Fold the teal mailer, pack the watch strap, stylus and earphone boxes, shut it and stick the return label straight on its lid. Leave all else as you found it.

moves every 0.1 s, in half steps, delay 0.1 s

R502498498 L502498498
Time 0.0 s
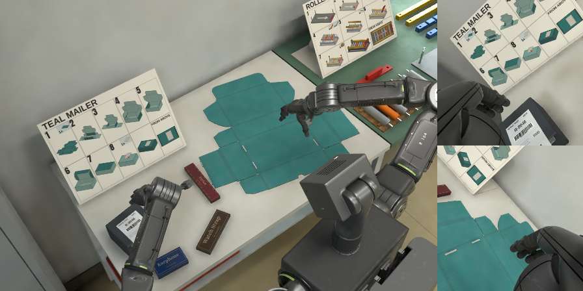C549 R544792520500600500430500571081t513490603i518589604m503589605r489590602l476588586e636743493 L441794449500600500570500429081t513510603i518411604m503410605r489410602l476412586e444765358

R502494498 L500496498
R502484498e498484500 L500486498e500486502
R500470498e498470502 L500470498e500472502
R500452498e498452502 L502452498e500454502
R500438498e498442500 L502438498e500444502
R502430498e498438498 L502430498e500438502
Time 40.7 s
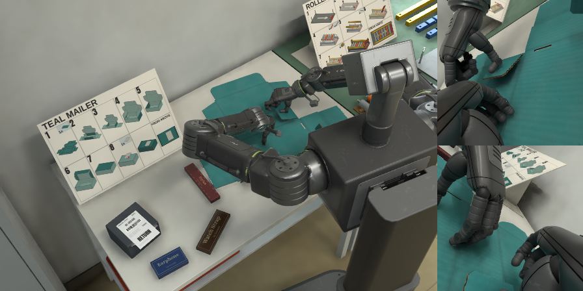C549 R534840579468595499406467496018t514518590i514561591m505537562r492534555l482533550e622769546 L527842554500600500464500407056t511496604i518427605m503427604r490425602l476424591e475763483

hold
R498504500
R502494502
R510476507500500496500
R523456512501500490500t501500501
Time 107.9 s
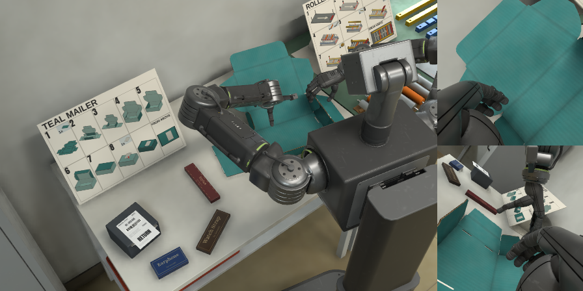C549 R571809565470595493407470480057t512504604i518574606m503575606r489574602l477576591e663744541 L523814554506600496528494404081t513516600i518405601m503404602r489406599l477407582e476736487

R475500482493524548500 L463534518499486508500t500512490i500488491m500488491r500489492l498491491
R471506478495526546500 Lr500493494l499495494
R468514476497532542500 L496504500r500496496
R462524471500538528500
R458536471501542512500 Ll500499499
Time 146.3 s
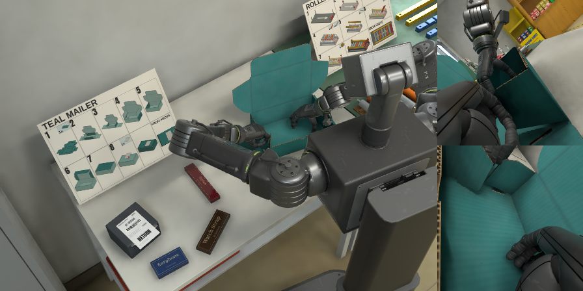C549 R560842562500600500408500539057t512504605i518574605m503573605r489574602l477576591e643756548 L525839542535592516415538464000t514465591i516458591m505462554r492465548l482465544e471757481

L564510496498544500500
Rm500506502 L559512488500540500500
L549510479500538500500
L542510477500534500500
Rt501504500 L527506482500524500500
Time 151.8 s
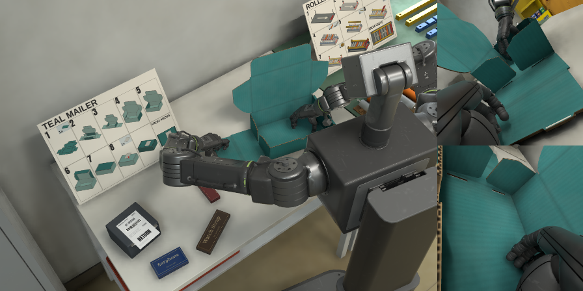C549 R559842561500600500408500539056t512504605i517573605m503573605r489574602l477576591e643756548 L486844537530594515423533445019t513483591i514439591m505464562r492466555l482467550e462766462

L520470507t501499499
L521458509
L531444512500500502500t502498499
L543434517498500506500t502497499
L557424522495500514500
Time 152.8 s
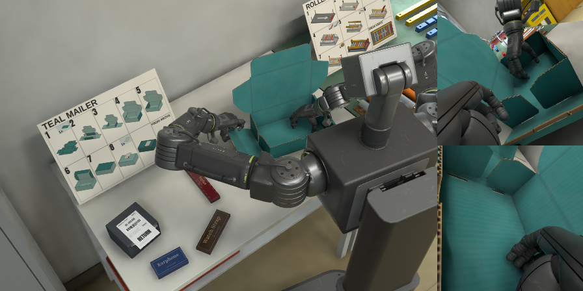C549 R559842562500600500408500539056t512504605i517573605m503572605r489574602l477576591e643756548 L500824542521597512421524444019t514483590i514439591m505464562r492466555l482467550e460748465

L600450539491500521500t500498500
L602464539493500522500
L602478539493500518500
L594490536495500516500
L566498526
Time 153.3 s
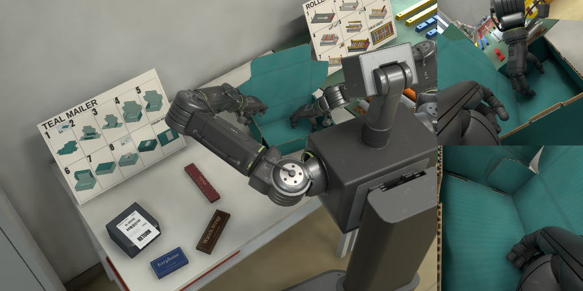C549 R559842562500600500408500539056t512504605i517573605m503573605r489574602l477576591e643756548 L518814549507600506418509443020t514483591i514439591m505464562r492466556l482467550e471730480

L527500512
L474500492502500494500t501495498r499501499
L431502475505498488500t501493497
L398508463505498484500r500502498
L383518456505498486500t501494498
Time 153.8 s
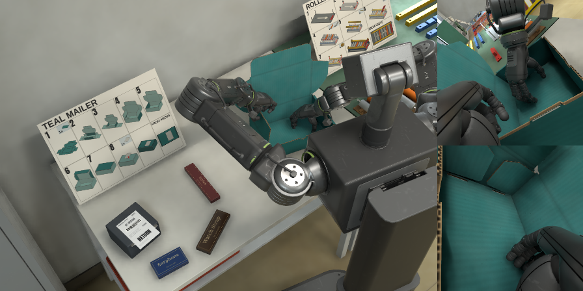C549 R560842562500600500408500539056t512504605i517573605m503573605r489574602l477576591e643756548 L520813550505600506418508444019t513483591i514439591m505464562r491466556l482467550e471729480

L377528454503500490500e428566411
L381530454e441562418
L394514461e455546427
L414492466t500502501e466526436
L437472476t500503501r500499500e477506450
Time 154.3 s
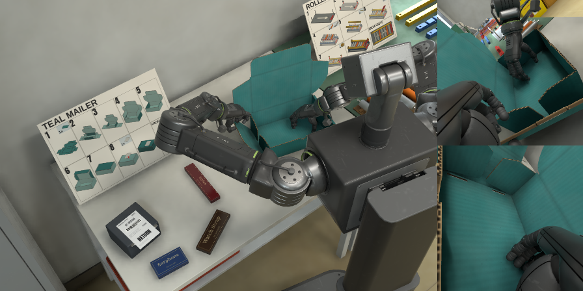C549 R559842562500600500408500539056t512504605i517573605m503573605r489574602l477576591e643756548 L498817542511599508418513444015t514479589i514439591m505464562r492467555l482467550e460739464

L457464483t500503501
L476470492500500500500
hold
hold
L500498502
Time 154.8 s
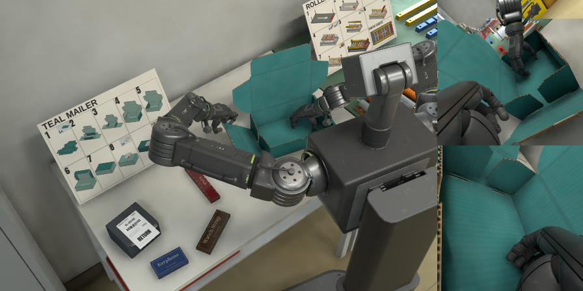C549 R559842562500600500408500539056t512504605i517573605m503573605r489574602l477576591e643756548 L491812539511599508419513444018t514482590i514439591m505464562r492466555l482467550e458739459

hold
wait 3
L502502504
hold
hold
hold
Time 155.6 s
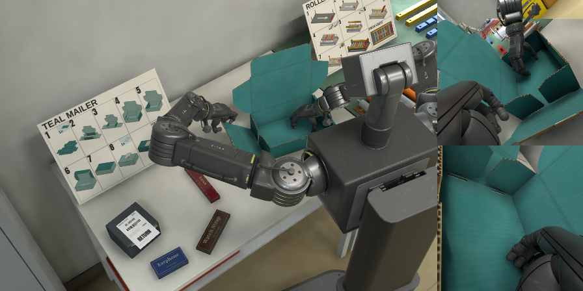C549 R559842562500600500408500539056t512504605i517573605m503573605r489574602l477576591e643756548 L491812539511599508418513444018t514482590i514439591m505464562r492466555l482467550e458739460

hold
Lt500501501i500499502m500500501
Lt500505507i500493509m499499510r500501505l501500501
Lt500515513i501483513m498492527r499499521l501502511
Lt499523512i502478510m498468539r497478542l499492531
Lt499523506i504483504m499450531r498451541l494465539
Lt499514500m500462515r499451524l492448524
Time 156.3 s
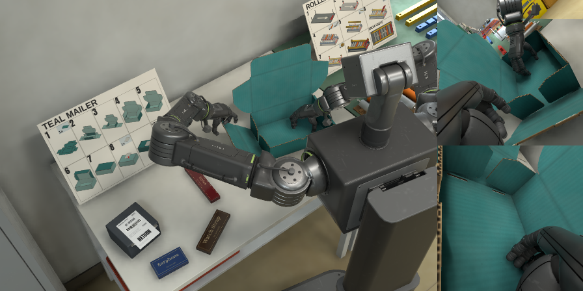C549 R559842562500600500408500539056t512504605i517573605m503573605r489574602l477576591e643756548 L491812539511599508418513444056t514501605i515417605m503446599r490458590l482466573e458739460

Li502496499m501478501r500470506l495457505
Lt499502499m500490499r500486498l499478495
Lr500491498l501490496
hold
L492506495502500496500t500490501i500509501m500508500r500505500l501507503
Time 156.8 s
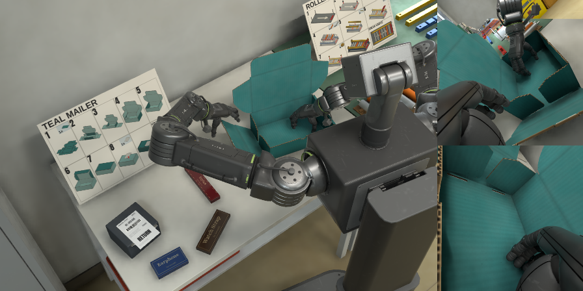C549 R559842562500600500408500539056t512504605i517573605m503573605r489574602l477576591e643756548 L491812539511599508418513444081t513510603i518411604m503411605r489410602l476413586e458739460

L475518482507502488500i500515501m500512500r500512500l500510505
L460530471511502481500t500491501i500509501m500512500r500512500l500505502
L448538462514502477500t500493500i500505500m500505500r500504500l500502501
L445540458516502475500t500497500i500501500m500500501r500504500
L445542456518504475500t500488500i500507500m500502500
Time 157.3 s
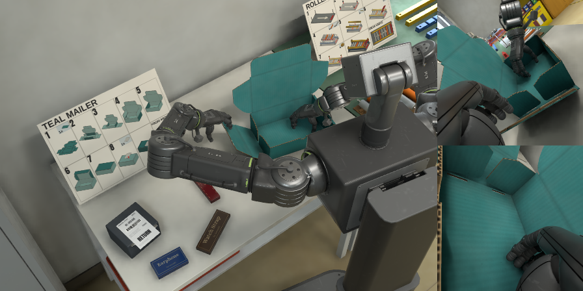C549 R559842562500600500408500539056t512504605i517573605m503573605r489574602l477576591e643756548 L485816535520597513420524446062t513498604i517424605m503423605r489422602l477424591e456745454

L454536463515502479500t500498500i500501500r500502500
L470524476t500492500i500504500r500501500
L485512489505500492500t500504500i500498500
Lm500501500
L508510505502500496500
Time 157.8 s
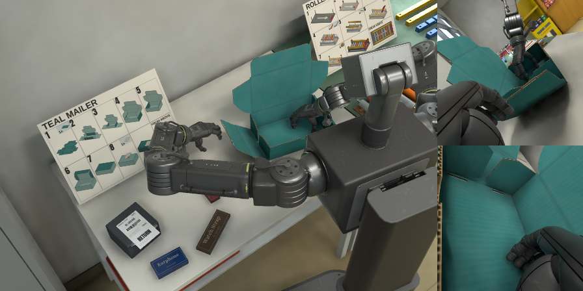C549 R559842562500600500408500539056t512504605i517573605m503573605r489574602l477576591e643756548 L478821529531593521422537449054t513493605i517427605m504425605r490425602l477424591e455753448

L519522509505500492500t500502500
L529534512507500488500
L535542514509500487500
L537534514509500487500
L537514514507500488500
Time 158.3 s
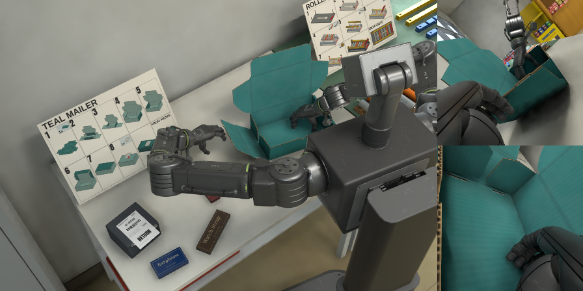C549 R559842562500600500408500539056t512504605i517573605m503573605r489574602l477576591e643756548 L482826531537590524425544451057t513496604i517426605m504426605r490425602l477424591e456758450

L539492517507500490500
L543476519507502490500
L547470521507502488500
L549468523509504489500
L549470523509504487500
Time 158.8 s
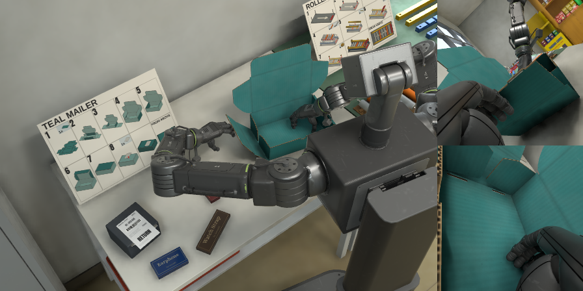C549 R559842562500600500408500539056t512504605i517573605m503573605r489574602l477576591e643756548 L490824534543586527428551453057t513496604i517426605m504426605r490425602l477424591e457760451

L549476523509504487500
L549484521509504487500
L547488523509504487500
L547490523507504486500
L547494523507504486500
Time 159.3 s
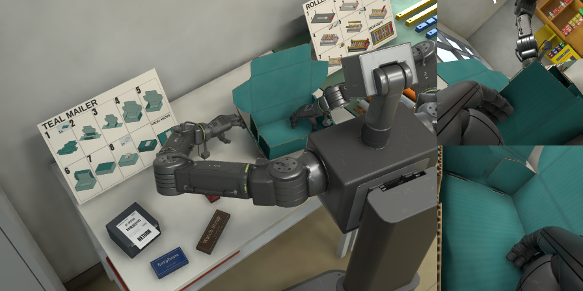C549 R559842562500600500408500539056t512504605i517573605m503573605r489574602l477576591e643756548 L499820539551580531432560459057t513496604i517426605m504426605r490425602l477424591e458762454

L547498523507504486500m500499500
L547502521507504486500
L547504521507502488500
L547506521507502490500
L545508521505502492500
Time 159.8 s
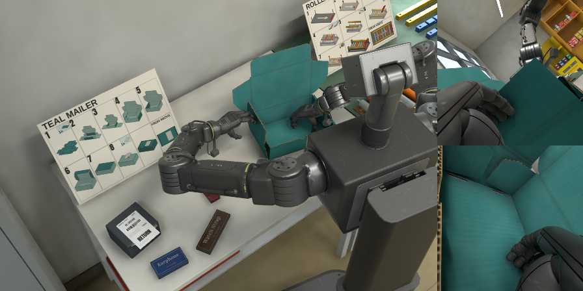C549 R559842562500600500408500539056t512504605i517573605m503573605r489574602l477576591e643756548 L508819543559574533436568463057t513496604i517426605m504425605r490425602l477424591e460767458

L545510519504502494500
L543514519t500497500i500501500m500501500r500502500l500502500
L543520521t500489500i500505500m500503500
L543526523t501481499i500509500m500505500l500501500e520516529
L545530523t500502500i501500500m500501500
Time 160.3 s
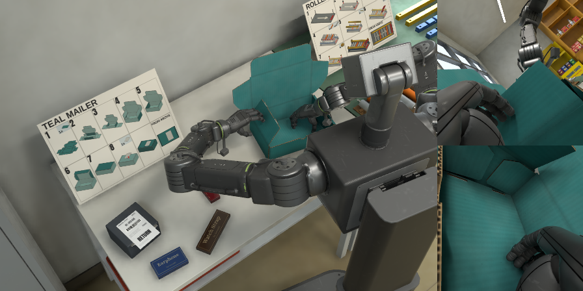C549 R559842561500600500408500539056t512504605i517573605m503573605r489574602l477576591e643756548 L517822547562571534438571466045t513486605i518429605m504428605r490427602l477426591e464772463

L537528520t500508500i500498500
L525520514
Li499497500
hold
hold
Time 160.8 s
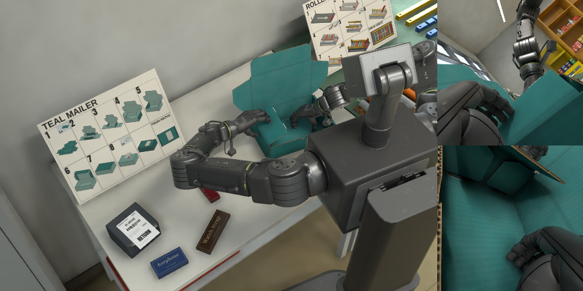C549 R559842562500600500408500539056t512504605i517573605m503573605r489574602l477576591e643756548 L522825549562571534438571466054t512494604i517427605m503428605r490427602l477425591e467774466

Li500501500
hold
L506504504495502508500t500499500
L508508505489504519500m500500501
L512512507484506529500
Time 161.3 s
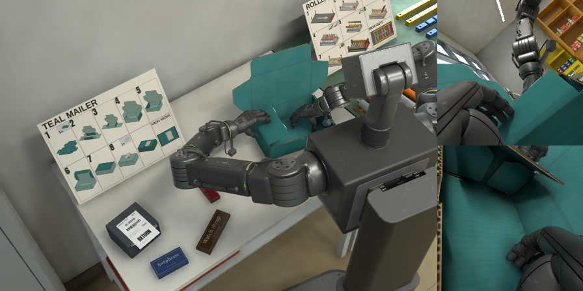C549 R559842562500600500408500539056t512504605i517573605m503573605r489574602l477576591e643756548 L522825549561572534437570465054t512494604i517427605m503428605r490427602l477425591e467774466

L514516507480508537500
L514518507479508539500t501498500r500505500l500505500
L514518507479506541500t501491500i500504500m500502500r500506500l500506500
L512518507479504541500
L510520507479502543500m500503499
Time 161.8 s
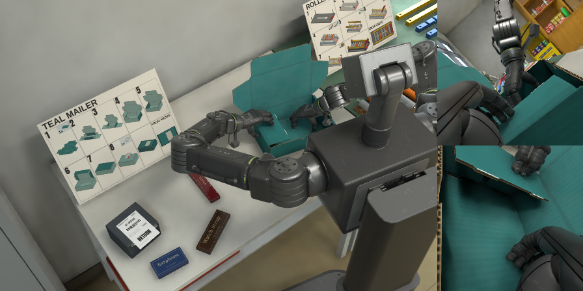C549 R559842562500600500408500539056t512504605i517573605m503572605r489574602l477576591e643756548 L523828549544587521422549461052t512493604i517429605m503428606r490432602l477431592e467765473

L510520505479500541500
L508522505481500539500r500501500
L506522504482500535500
L502522502482500535500
L500524502482500537500
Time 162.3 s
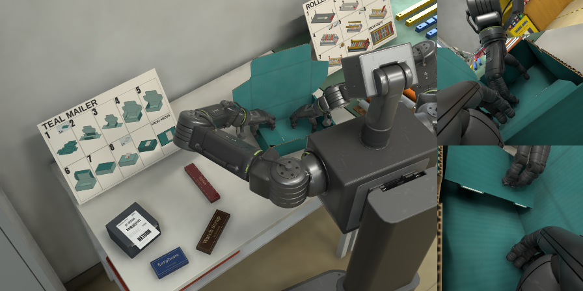C549 R559842562500600500408500539056t512504605i517573605m503573605r489574602l477576591e643756548 L524832550520597510413523457047t512490604i517431605m503430605r490433602l477431591e471752482

L498526502479500541500t501492500i500503500m500503501r500502500l500503500
L496526500479500543500i500504500
L492524499479500543500i500504500m500503500l500503500e567448553
L490520499486500533500t500492499i500505500m500504500r500503500l500503500e548468535
L488514499493502516500t500492498i500505499m500505499r500503500l500504500e515500513
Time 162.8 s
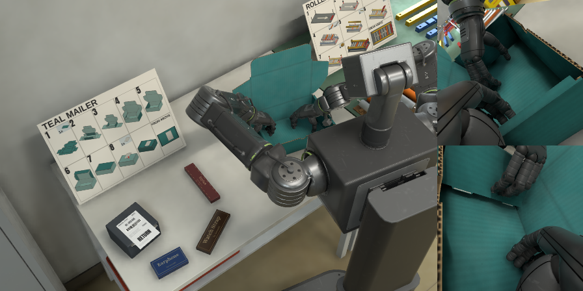C549 R560842562500600500408500539056t512504605i517573605m503573605r489574602l477576591e643756548 L523836549495600497410494456038t513485605i517435605m503433605r490434602l477435591e481741492

L488508499500504500500t500493499i500505500m500505500r500503500l500504500e487520491
L486504499505506490500t500493499i500505499m500504499r500504500l500503500e468532476
L486504499507506486500t499493499i500505499m500504499l500502500e464538474
L486502499507506486500t499492499i500507499m500505499r500504499l500503500e468538474
L488502499505506488500t499492498i500507499m500505499r500505499
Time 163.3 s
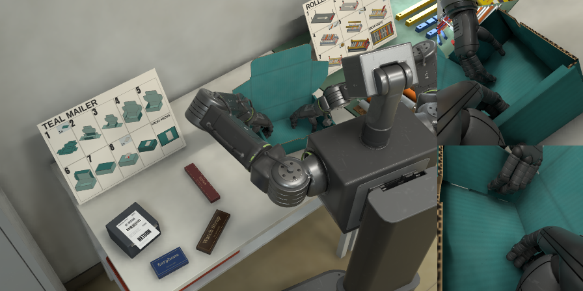C549 R560842562500600500408500539056t512504605i517574605m503573605r489574602l477576591e643756548 L521837549495600498409495459025t513477603i517440605m503438604r490439602l477440591e481743492

L492500499505504492500t500492498i500508499m500505500l500503500
R504502496498504500500t501514499i500495500m500494500r500492500l500492500 Lt500491498i500508499m500505500r500504500l500503500
R501462492496508500500t502530495i500486499m500490499 Lt500491498i500509498m500506499
R491422483494514502500t504544487i500477497m500485498r500494500 Lt500490497i500510497m500507498r500505499l500502500
R476388472494518504500t505541483i500475495m500484497r500495500l500496500e512444503 Lt500487496i500511497m500507498r500505499l500502500
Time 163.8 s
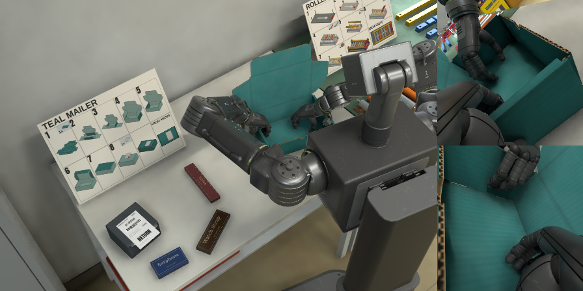C549 R560840561500600499409500541029t513523603i517565605m503566604r489567602l477568592e643756548 L519838549500600500408500461018t513474603i518444605m503443605r490443602l477444592e477747489

R461380455494520504500t504527486i500480494m500484497r500491500l500491500e494444506 Lt500485495l500502500
R446388440492522503500t497479510i501506503m500503503r500498500l500497500 Lt500484495r501504499
R430408431492524503500t497481511i500502502m500502503r500495500l500494500 Lt501483494i499510497m501506498r501504499l500501500
R417428422490524503500i500500502m500500503r500492500l500495500 Lt501482494i499511497l500502500
R407450418490526503500i500497500r500489500e405502512 Lt500482493i499512496m500507498r500504499
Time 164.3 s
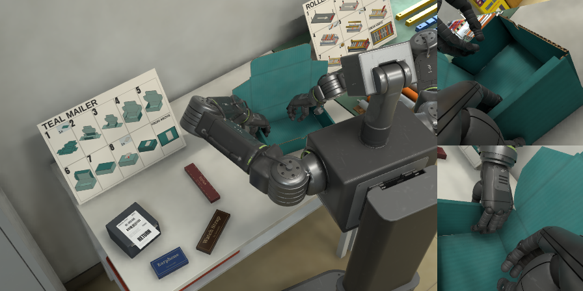C549 R551819552497600494416500554012t513531603i518555605m503557605r489560602l477561592e642747549 L519838549500600500408500461012t513471603i517447604m504446604r490446601l477446592e477747488

R399470415490526503500i500496500m500495500r500494500l500495500e387512509 L500500498t500482493i500512496m500507498r500505499l500502500
R395494417490528503500t501511496i500494498m500497498r500496500l500494500e379522504 Lt501484493i500512496m500506499r500501500l500502500
R391516421490528505500t503525489i499488496m500494497e370542493 Lt501483492i500514495m500506498r500501500l500502500
R408524436492524505500t500501500i500500501m500499500e391542489 Lt502481491m500507498l501502500
R439518458t501504499i500497500m500498500 Lt502479490i499515494m500507497r500502500
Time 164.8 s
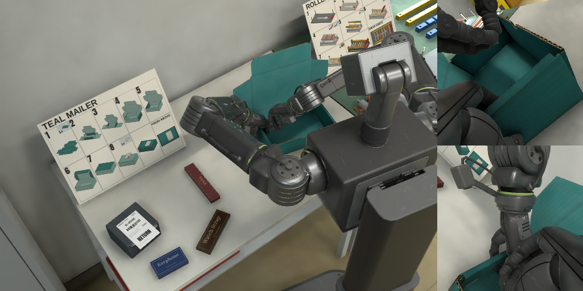C549 R531816537494599488427503568000t513541600i517548604m503549603r489551602l477552592e622749551 L519838549500600500408500461004t512467602i517450604m503449604r490448601l476448592e477747488

Rt500488504i500502501m500501502 Lt502478489m500508497
Lt502476488i500516493
Lt503475487i501517493m501509497r500503499l500502500
R502500498 Lt503474486m501509496
Lt503472485i496518492m501510496r500503499
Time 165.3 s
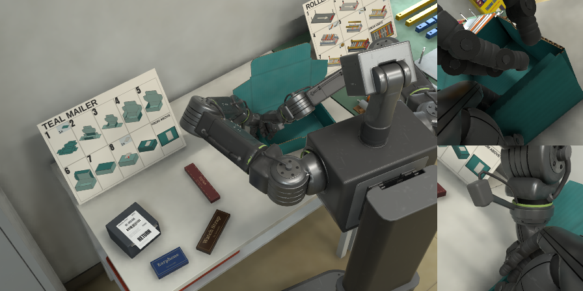C549 R525818533491599487430503572008t513529604i517550605m503550606r489550602l477552592e613753549 L519838549500600500408500461004t513467603i522452604m504450604r490449601l477449592e477747488

Lt502471484l500502499
Lt502469483
L500498494t502468482i493518491
Lt503467480i493519490m500509495r500503499
hold
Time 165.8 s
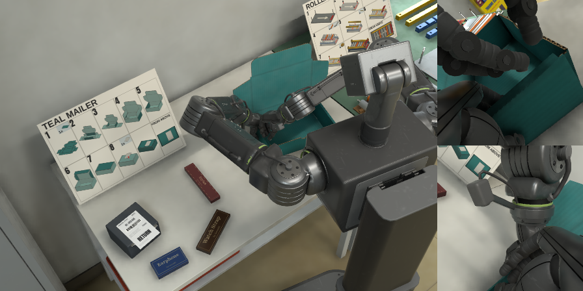C549 R525818533491599487430503571008t513529604i517550605m503550606r489550602l477552592e613753549 L519838549500600500408500461003t513467603i521452605m504451604r490450601l477450591e477747488

Lt504467479i497521489m500511494l501502500
hold
hold
R504512500
R506526502498498500500
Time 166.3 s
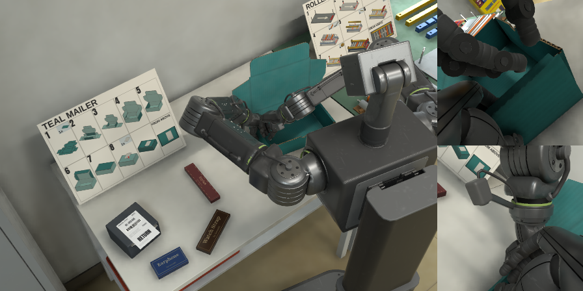C549 R525818533491599487430503571008t513529604i517550605m503550606r489550602l477552592e613753549 L519838548500600500408500461003t512467603i516451604m504451604r489450601l477450592e477747488

R506534502
R504534500
R504530498
R502528498 L502500498m501512494r501504499l501502499
R504528496m500502501 L502502498
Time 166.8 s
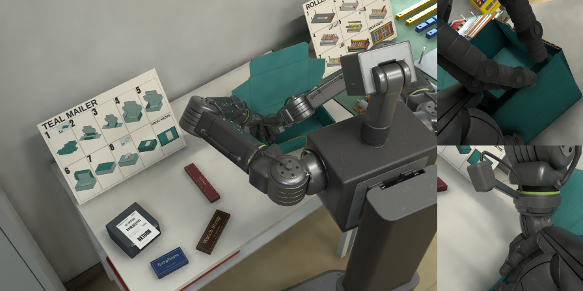C549 R525823534491599486429503571007t513529604i517550605m504548603r489550602l477552592e614756549 L519838548500600500408500461003t512467603i516451605m504451604r490450601l477451592e477747488

R504528496m500503502 L502504498t503474486i500516492m500509495r501503499l500501500
R504528496m500503503 L502504498t501490497i500506498m499503499r500501499
Rm500503503 Lt501500500i501499500m499499500r499499500l500499500
Rm500504504 Lt501501500i502498500m500498500r499498500l500498500
R502528496t499498501 Lt501501500i501498500m500498500r500497500l500497500
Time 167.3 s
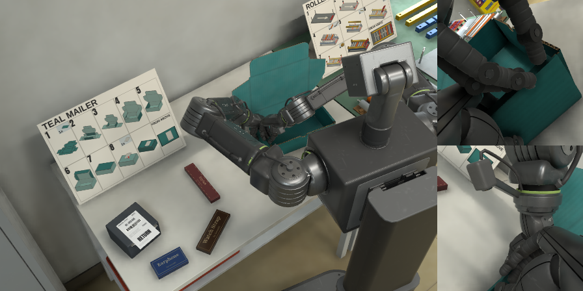C549 R525823534491599487429503571007t513530604i517550605m504548603r489550602l477552592e614757549 L519838548499600500408500461007t511469603i515450605m504450605r490450601l476450592e477747488

Rm499505504 Lt501501499i500498500m500498500r500497500l501497500
Rm499505505 Lt501507500i500495500m500494500r500494500l500493500
Rt499498501m499506505 Lt501511500i501492500m500493500r500493501l500492500
Lt500509501i501495501m500495501r500495501l500493500
Rm499507505 Li502497501
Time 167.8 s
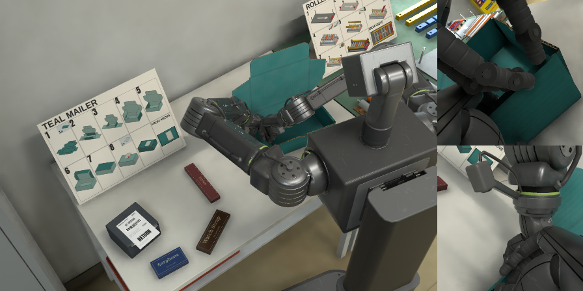C549 R525823534491599487429503571007t513529604i517550605m503547603r489550602l477552592e614757549 L519838548500600500408500461022t513478603i516443605m504443604r489442602l476442592e477747488

Rm499508506 Lt500501501
R504530496m499509506
hold
R504532494m500511506 Lm500499500
Rt499498501
Rm500512506
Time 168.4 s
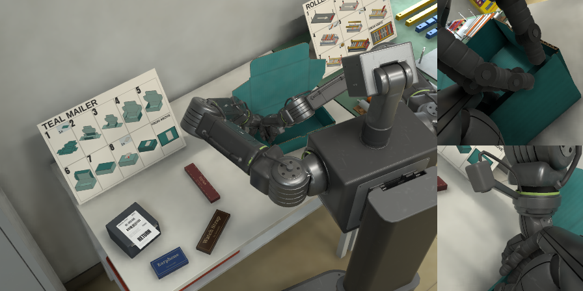C549 R525823534491599487429503571007t513529604i517550605m503547604r489550602l477552592e614757549 L519838548500600500408500461026t512480604i518442606m504441605r489441602l477439592e477747488

Rm499512507
Rm499513507
hold
Rm499514507
Rm499515507
hold
Rm499516507
Rt499497500m499517507 L498500502
L498502504
Rm499518507
Rt498497501
L498500502
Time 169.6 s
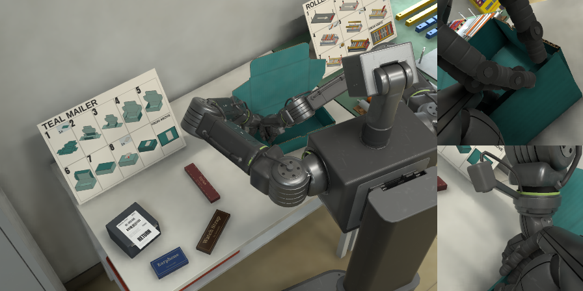C549 R525823534491599487429503571007t513529604i517550605m503548604r489550602l477552592e614757549 L519838548500600500408500461026t512480604i518442606m504441605r489441602l477439592e477748489

Rm499519508
hold
Rt498496501
R502512496m499519508 L500478500500498498500
R502478496e500482502 L500438502500496496500
R516452501m499520508e520464507 L500398502502492494500
R535438512t501500500m499519506e543452511 L502372500502492494500
R545444513t501502499m500503500 L504384496502492496500
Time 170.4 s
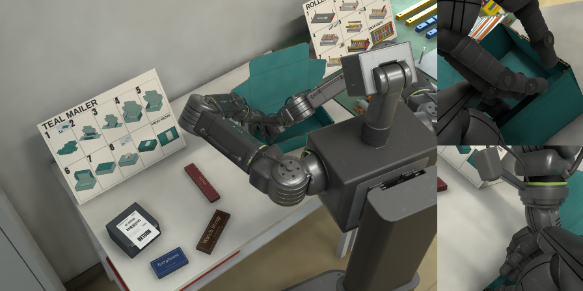C549 R526820534492599486430504571019t511526605i517550605m503564611r489550602l477552592e616753550 L519829549502600501409502458026t512480604i518442606m504441605r489441602l477439592e475739486

R540462509m500489496 L506420496
Rt501502500m501485495
Rm501488495 L502486500
hold
hold
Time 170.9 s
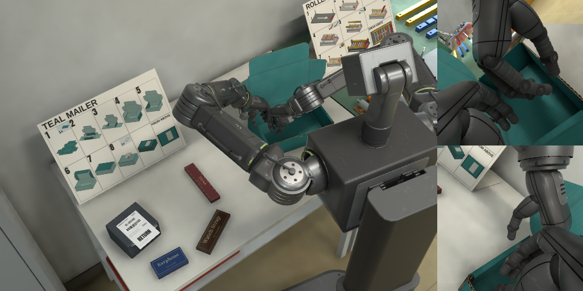C549 R532814536491599486430504571010t513528605i517550605m503552606r489550602l477552592e621750550 L520817549503600501410503456026t512480604i518442606m504441605r489441602l477439592e474732484

hold
hold
hold
R502500498 L504498496
hold
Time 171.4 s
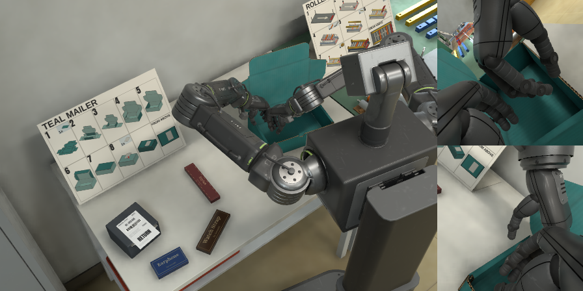C549 R532814536492599486429504571009t513529605i517550605m504550605r489550602l477552592e621749551 L520816549503600501410503456026t512480604i518442606m504441605r489441602l477439592e474732484

hold
L502500496
L502500496
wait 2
R518490499506514498500t500499500i500501500m500501500r500501500l500502500
R540478503510530499500t500493500i500507500m500507500r500507500l500507500
R569472511514542497500t500487500i500512500m500512500r500509500l500512500e528470504
